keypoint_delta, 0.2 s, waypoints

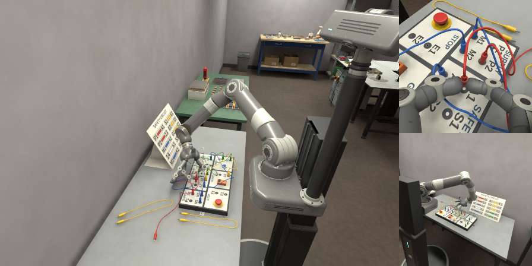R -1 905 1020, 26 65 -71, -94 0 -35, 4, tips 0 -16 159, 30 126 155, 0 11 162, -30 126 155. Base. Camera 1844, 1 51 86, 100 -2 0

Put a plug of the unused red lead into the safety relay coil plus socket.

R501503500494501500503501503t500513492i500500500m500479486r500501500 B500500500
